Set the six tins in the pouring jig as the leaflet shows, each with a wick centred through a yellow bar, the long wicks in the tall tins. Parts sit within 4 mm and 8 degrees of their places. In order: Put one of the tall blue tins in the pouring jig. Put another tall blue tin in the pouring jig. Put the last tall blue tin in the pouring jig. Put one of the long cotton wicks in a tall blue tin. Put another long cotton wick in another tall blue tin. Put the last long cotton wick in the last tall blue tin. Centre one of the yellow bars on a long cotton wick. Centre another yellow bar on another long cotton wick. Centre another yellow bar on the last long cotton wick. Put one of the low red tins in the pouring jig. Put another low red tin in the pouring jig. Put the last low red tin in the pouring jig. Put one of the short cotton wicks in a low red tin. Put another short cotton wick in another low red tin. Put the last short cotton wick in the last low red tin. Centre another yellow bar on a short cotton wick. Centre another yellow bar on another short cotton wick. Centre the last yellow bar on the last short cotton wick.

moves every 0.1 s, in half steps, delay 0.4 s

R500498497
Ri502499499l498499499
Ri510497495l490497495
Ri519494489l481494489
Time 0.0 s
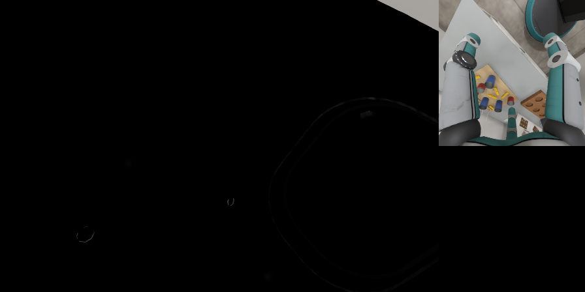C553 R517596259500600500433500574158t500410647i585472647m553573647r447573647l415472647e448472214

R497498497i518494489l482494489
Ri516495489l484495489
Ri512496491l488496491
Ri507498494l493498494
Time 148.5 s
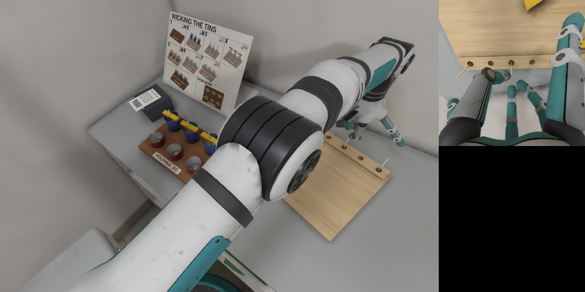C553 R579643356506600505530493595018t500483647i608465633m510514647r490514647l388463629e504558284

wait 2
R499512498
R499528498500500503500
R499532498
R500524497
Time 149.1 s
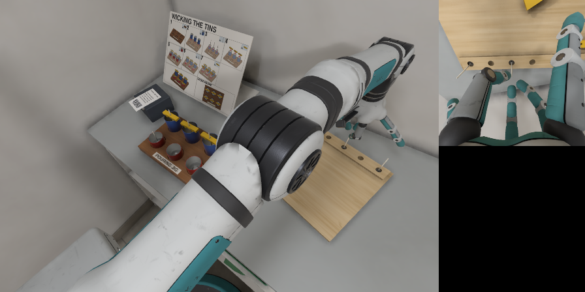C553 R579643356506600505530493595018t500483647i608465633m510514647r490514647l388463629e504557284

R499514496
hold
R499502496
hold
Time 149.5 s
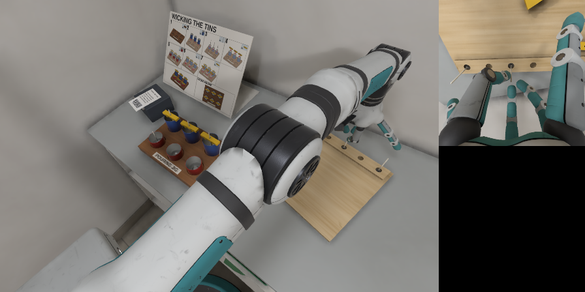C553 R579649356505600505530494595018t500483647i608465633m510514647r490514647l388463629e505562284

hold
hold
Rt500502500m499498500r501499500
Rt500505500m497496500r503496500
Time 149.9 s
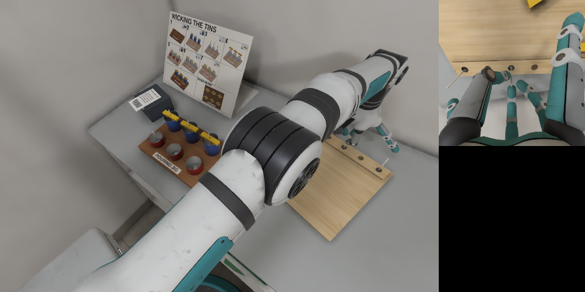C553 R579651356505600505530494595018t500483647i608465633m510514647r490514647l388463629e505563284

Rt500505500
Rt500505500m496495500r503496500
Rt500505500m496495500r503496500
Rt500505500m496495500r503496500
Rt500505500m495494502r504495500
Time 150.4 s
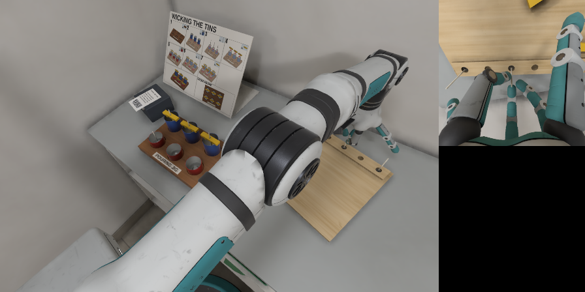C553 R579651356505600505530494595011t500487647i608465633m508511647r492511647l388463629e505563284

Rt500505500m495495501r505494502
Rt500503498i504499497m496495496r503497498l501501501
Ri502500498l504502504
Ri500500499r502498494l505502504
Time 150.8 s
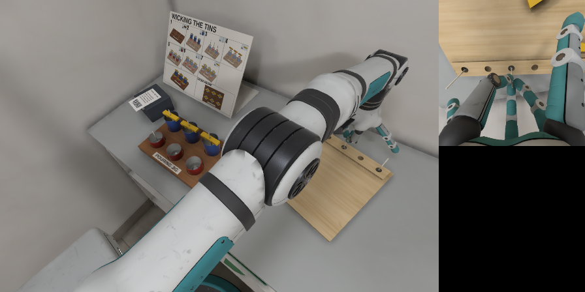C553 R579651356505600505530494595002t500493647i608465633m506507649r493507648l388463629e505563284

R499496498i498500501m498498497r502499497l505502504
R497492497i495501504r502498498l505501504
R492476494i497501503
R483462489i496501503m498496497r502497498l503501502
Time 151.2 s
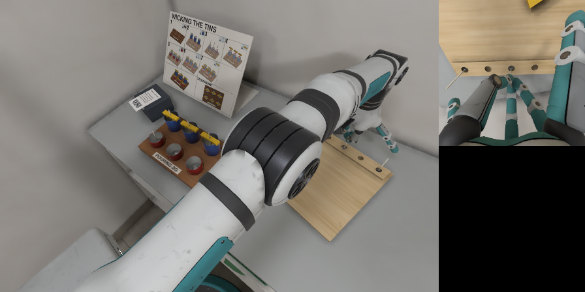C553 R579651356505600505530494595000t500493647i609465632m505505648r494506648l390465632e505563284

R462464480500502500500
R443476472
R429482466500502500500
R417486458498504501500
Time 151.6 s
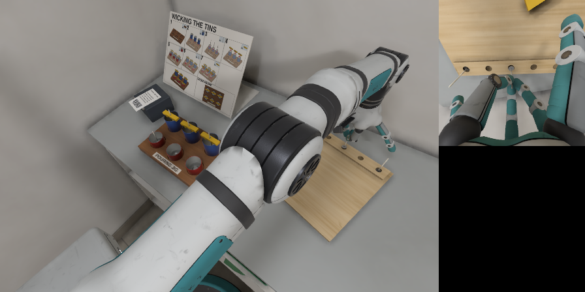C553 R578646355505600505530494595000t500493646i606465635m505506648r494507647l395466636e504557283

R407486452498504501500
R402488452498504501500
R400488453498504501500
R399490455500504503500
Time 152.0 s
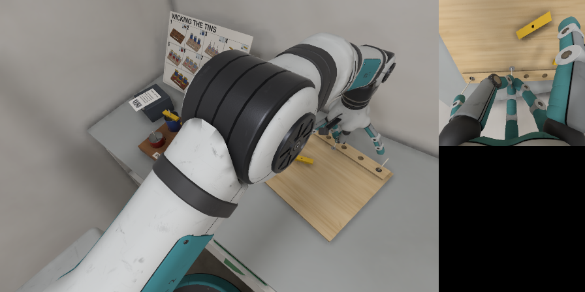C553 R563643349505600505532494595000t500493646i604466636m505506648r494507647l396466636e496535279

R399490457500506503500
R395490463i500501501m498497498r501497498l500500501
R393488470497504503500
R393488478497504503500
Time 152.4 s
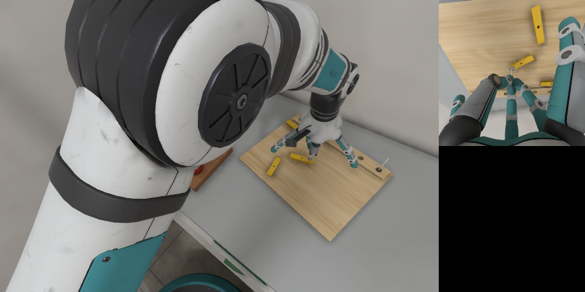C553 R541641339505600505535494594000t500493646i604466636m505506648r494507647l396466636e484518273

R392488487500504503500
R391488495500504503500i501499499
R392488502498506501500
R393488512l499500499
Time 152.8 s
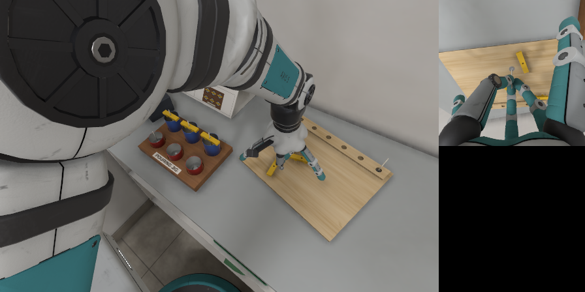C553 R518638332504600504538495592000t500493646i604466637m505506648r494507647l396466637e472508267

R393490522500504503500
R397490530500504503500
R399488536500504503500l501500500
R401488544500504503500
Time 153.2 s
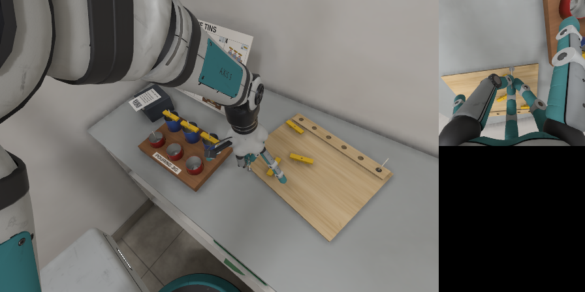C553 R495636333504600503541495591000t500493646i605466636m505506648r494507647l396466637e461503265

R401488547500504503500
R402490549500504503500
R407492547500504503500
R411494546500504503500
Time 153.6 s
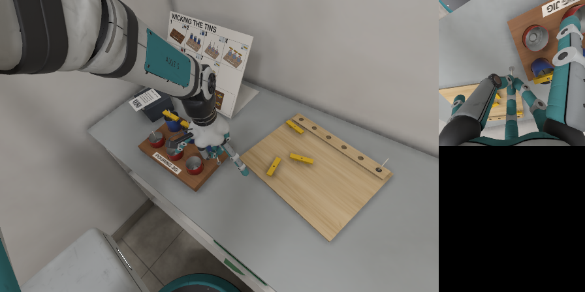C553 R472634341504600502544496590000t500493646i605466636m505506648r494507647l397467637e452502267

R417498541500504503500
R432504534501504502500
R448508525
R468512514
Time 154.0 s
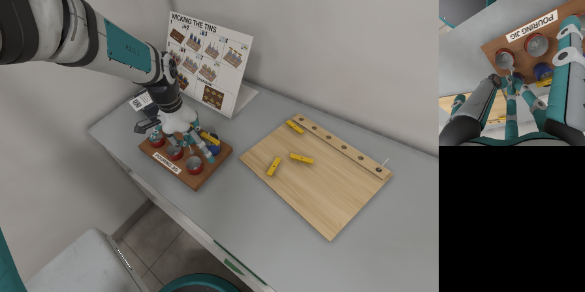C553 R451633352503600501547498588000t500493646i605466636m505506648r494507647l397467637e445505273

R481512506
R493506501
hold
R500500497
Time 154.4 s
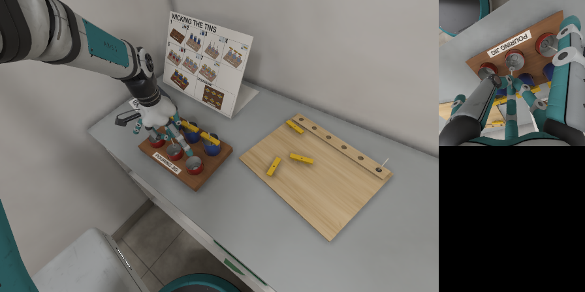C553 R440635358502600501549498587000t500493646i605466636m505506648r494507647l397467637e440508278

hold
hold
R499514498498502501500
R497532497
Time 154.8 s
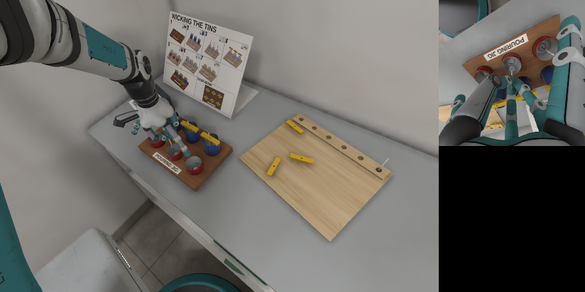C553 R439636359502600502549498587000t500493646i605466636m505506648r494507647l397467637e440509278

R500540497498500501500
R500538497
R500532497
R499526496
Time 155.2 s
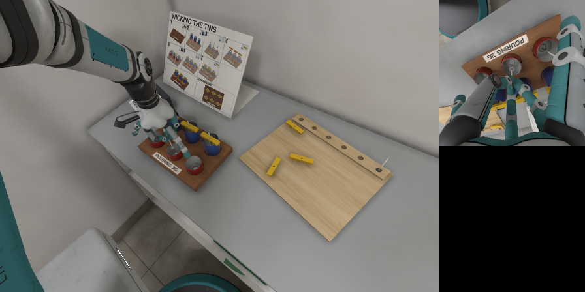C553 R438640359501600501550499587000t500493646i605466636m505506648r494507647l397467637e440511281

R500514497
R500506497
hold
hold
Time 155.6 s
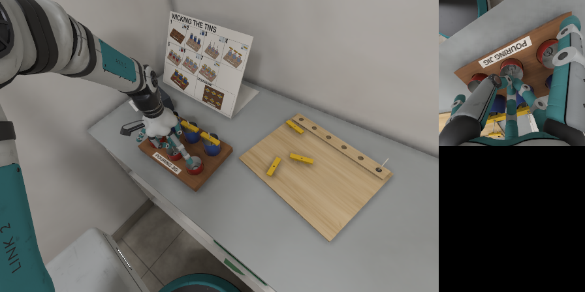C553 R438648359501600500549499587000t500493646i605466636m505506648r494507647l397467637e440514284

hold
R500500497t500502499m499499499r501498499
Rt500501500m500499500r500499500
R500498497t500499500m500501500r500501500
Rm501501500r499501500
R500496497t500498499
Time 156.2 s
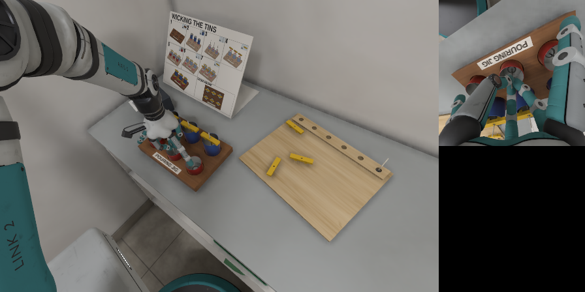C553 R438649359501600500549499587000t500493646i605466636m505506648r494507647l397467637e440515285

R500494497t500498500r499501500
Rt500495500m503504499r497504499l499500500
R500492497t500492500i504499497m504507499r496507499l495498496
R500472497498500501500t500493500i506498495r497505500l493498495
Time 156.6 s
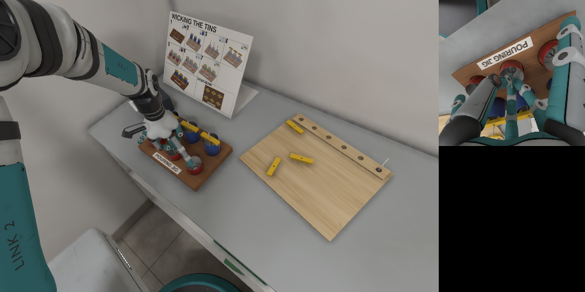C553 R438649359501600500549499587003t500492646i605466636m506507648r493508647l397467637e440515285

R505452496i506498495m502504500l493498494
R528440492i504499496l495498496
R553440489l497499497
R579454485502500499500i502500498r501500500
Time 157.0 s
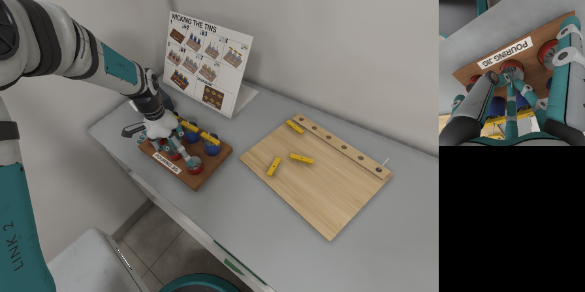C553 R438647359501600500549499587013t500486646i607465634m509511647r491512646l394466635e440514284

R597472481i504499496
R604486480502502499500i504499496
R604494480
R604498480
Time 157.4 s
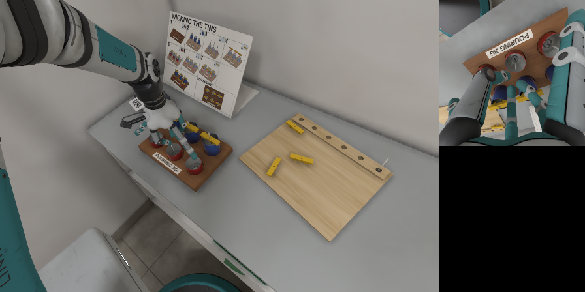C553 R446635358500600500549500587018t500483646i610464632m510513647r489514647l388464630e445508277

R604498480
R604500480500502497500
R604500480
R604498480
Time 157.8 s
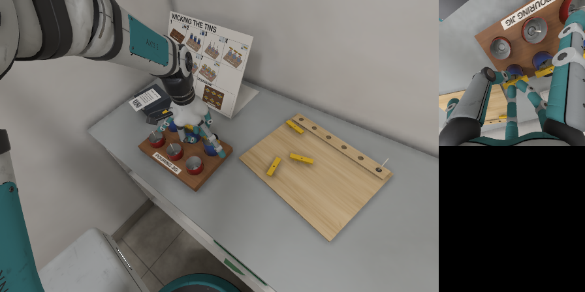C553 R469633354501600501550499587018t500483646i610465632m510513647r490514647l388464629e453507275

R605498479
R605500479500500497500
R603500479502502496500
R604498480
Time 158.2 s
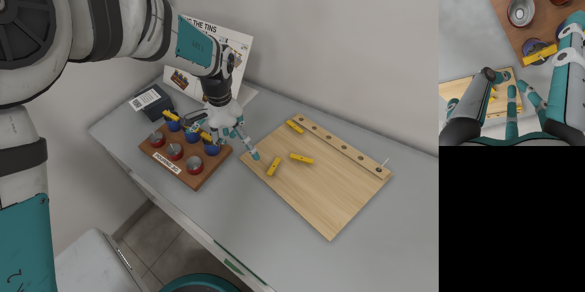C553 R491633350501600501551498586018t500483646i610465632m510513647r490513647l388464629e462509274

R604498480
R604500480502500499500
R604500480
R605500479
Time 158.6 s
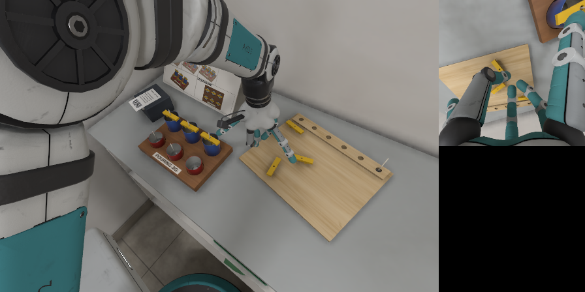C553 R514634347503600502551497586018t500483646i610465632m510513647r490513647l388464629e472512274

R604498480500502497500
R604498480502502496500
R604500480
R604500480
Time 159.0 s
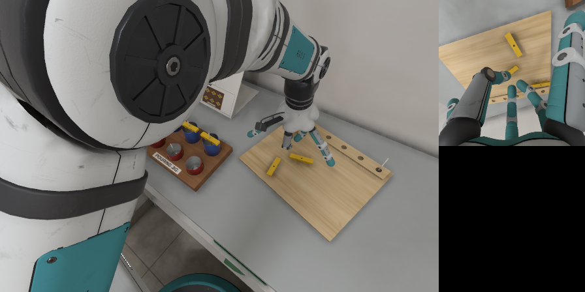C553 R537634343503600502551497586017t500483646i610465632m510513647r490513647l388464629e483518274

R604500480
R604502480502502499500
R603504479503502497500
R595510480
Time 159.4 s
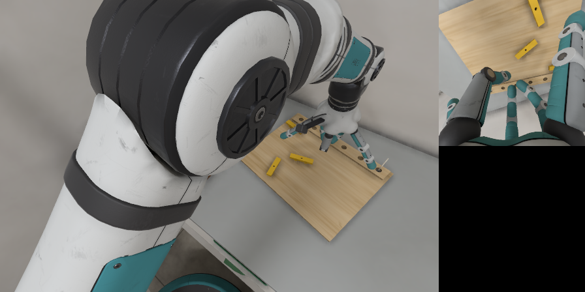C553 R560634339504600503552496585017t500483646i610465632m510513647r490513647l388464629e494527274

R585516483
R568524487
R549528490
R529526494500502497500
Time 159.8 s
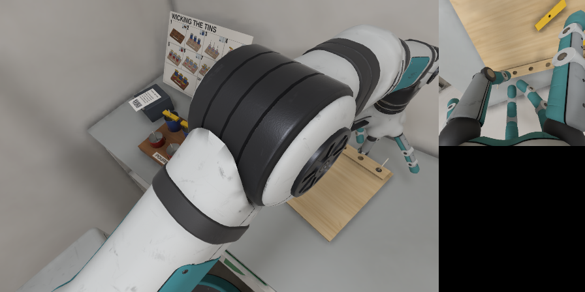C553 R583635336504600504552495585017t500483646i610465632m510513647r490513647l388464629e505542273

R513520497
R503512497
hold
hold
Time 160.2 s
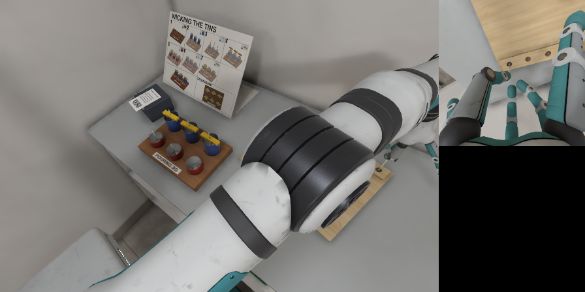C553 R596641333504600504553495585017t500483646i610465632m510513647r490513647l388464629e512557273

R499498498
hold
hold
hold
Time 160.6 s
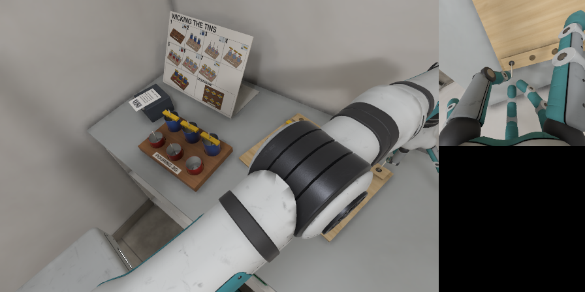C553 R597643333505600504553494585017t500483646i610465632m510513647r490513647l388464629e512558273

hold
R497512500
R497526500
R496530498
R497524497
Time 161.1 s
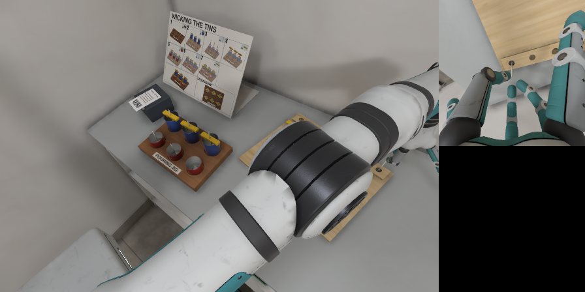C553 R598643333505600504553494585017t500483646i610465632m510513647r490513647l388464629e512559274

R499514498
R499506498
hold
hold
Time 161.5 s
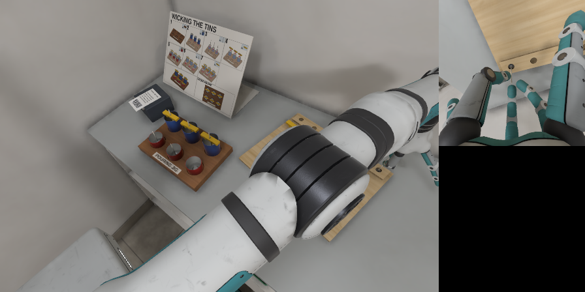C553 R597649334505600504553494585017t500483646i610465632m510513647r490513647l388464629e513561274

hold
Rt500503501i503499497m498497500r502497500
Rt500504501m497496500r503496500
Rt500505500m497496500r503495500
Rt500506500m496495500r503495500
Rt500506500m496495500r504495500
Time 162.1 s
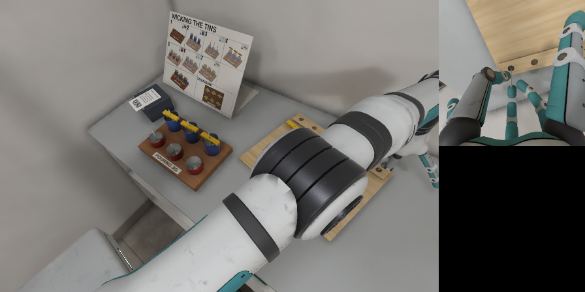C553 R597650334505600504553494585017t500483646i610465632m510513647r490513647l388464629e513562274

Rt500505500m496495500r505494501
Rt500504499m495494501r505494501
Rt500504498i501499498m496496497r504496497l502501502
Ri500499500l503501503
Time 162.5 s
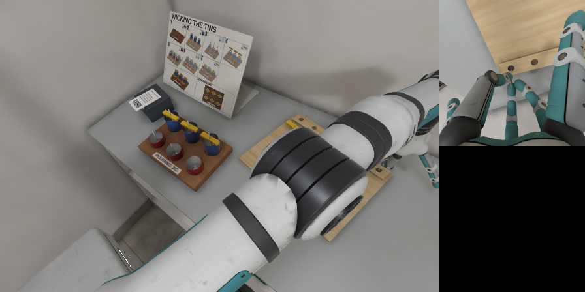C553 R597650334505600504553494585006t500490647i610465632m507509647r493509648l388464629e513562274

R497498497i499500501l504501504
R495486497r502498497l505501504
R487468498i499501500m498498498l506502505
R467460502498498501500
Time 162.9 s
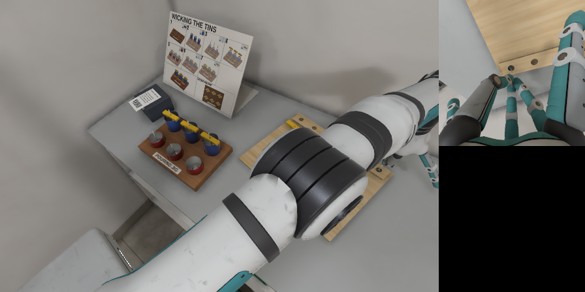C553 R597650334505600504553494585000t500492647i609465633m505505649r495505649l388464630e513562274

R437468503
R414478504i497501503
R399482507i498501502m499497498
R391484508i496501503
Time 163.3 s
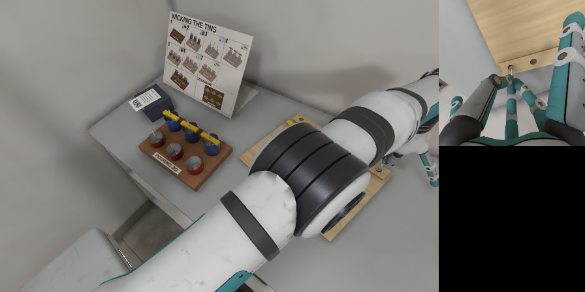C553 R595646334505600504553494585000t500493647i607465634m505506647r494506648l394465635e511555274

R389486508500500503500i499500501r502496498l501500500
R389488505i499500501m498498499
R390488506
R390486506i501500499
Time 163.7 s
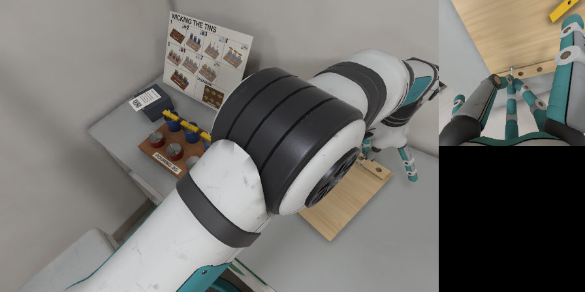C553 R576642335505600503552495585000t500493647i605466636m505506647r495506648l396466636e500534274

R390488506
R390488506500500503500
R390488506i499500501r502497498
R390488506
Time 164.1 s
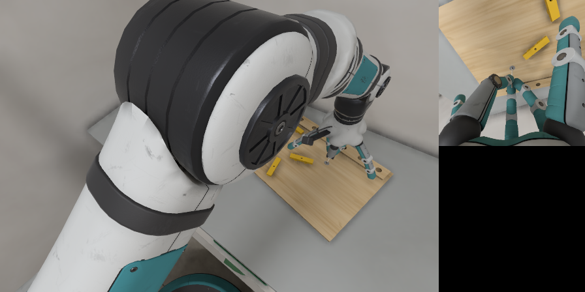C553 R552640337505600503553495585000t500493647i604466637m506506647r494506648l397466637e488521273

R390488506497500503500
R390488506i502499498
R390488506500500503500
R390486506
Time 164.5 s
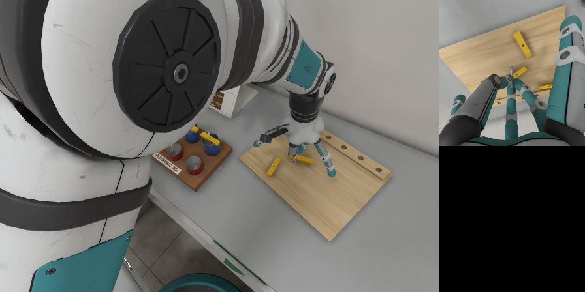C553 R528638339504600503553495585000t500493647i606466635m506506647r494506648l397466637e476512271

R390486506i499500500m499497498r501497498
R390488506
R390490506500500503500i497501502
R393490507
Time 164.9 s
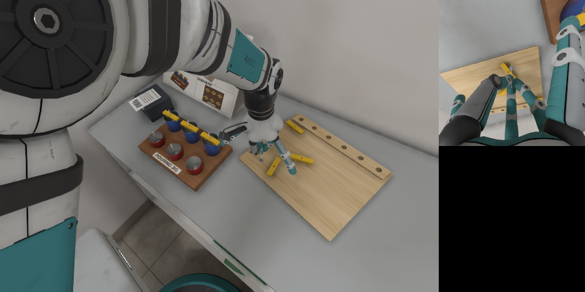C553 R504635341503600502553497585000t500493647i606465635m505506647r494506648l397466636e464506270

R397492506
R407496505500500503500
R423502505
R442508502
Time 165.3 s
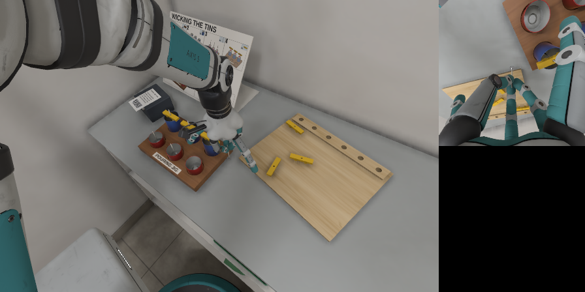C553 R480633342503600502553497585000t500493647i604466636m506506647r494506648l397466636e454503268

R460514499
R477514498
hold
R499500498
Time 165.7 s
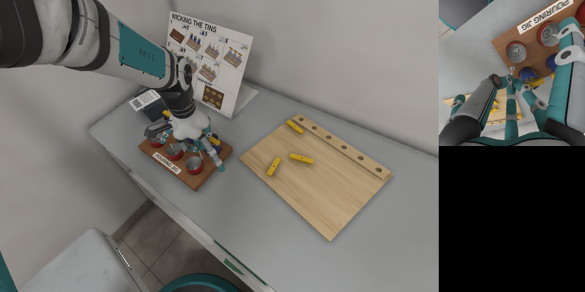C553 R461633344502600502553498585000t500493647i604466636m506506647r494506648l397466636e448502268

R500498497
Rt500504498m498499499r502497498
hold
hold
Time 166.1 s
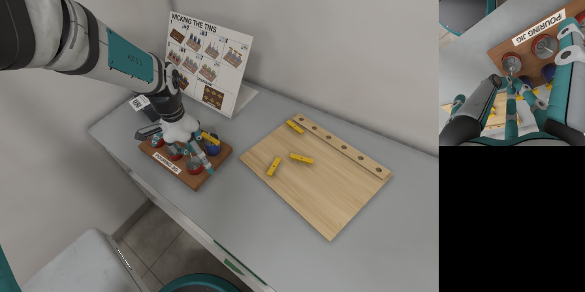C553 R457636344502600501553498585000t500493647i604466636m506506647r494506648l397466636e447503269

R499516496
R499534496
R498542494498500501500
R499540496
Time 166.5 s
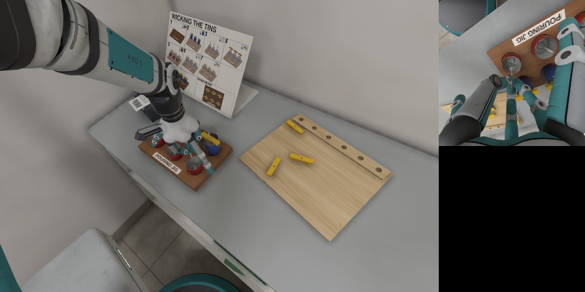C553 R457636344501600501553498585000t500494646i604466636m505507647r494506648l397466636e447503269

R499532496
R499526496
R499516496
R500506497
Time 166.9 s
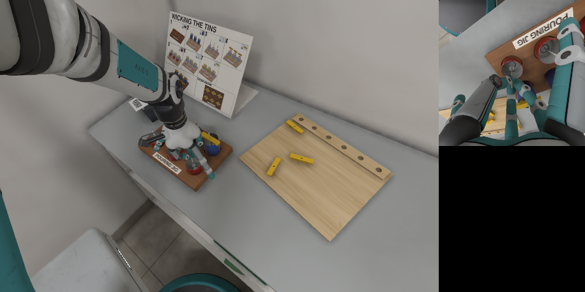C553 R457644344501600501553499585000t500494646i604466636m505507647r494506648l397466636e448506274

hold
hold
hold
R500500497t500502499m499498499r502498499
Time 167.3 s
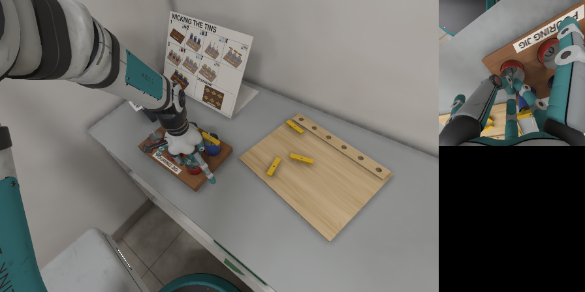C553 R457649344501600501553499585000t500494646i604466636m505507647r494506648l397466636e448508277

Rt500501500m500499500r501499500
Rt500499500m500501500r499500500
R500498497m500501500r499500500
R499496498t500499500m501501500r499501500
Rt500499500m501501500
R500496497t500496500m502503500r498503500
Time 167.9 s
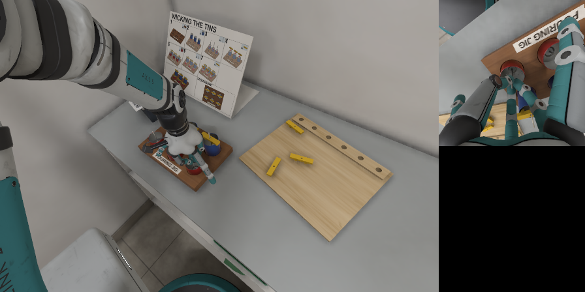C553 R457649344501600501553499585001t500494647i604466636m506507648r494507648l397466636e448508277

R500492497t500493500i503499498m503505500r497505499l497499498
R503470497t500490500i506498496m505507500r496507499l494498496
R509452498t500489500i507498495m506509499r495509499l493498495
R541452499t500491500i505499495l494498495
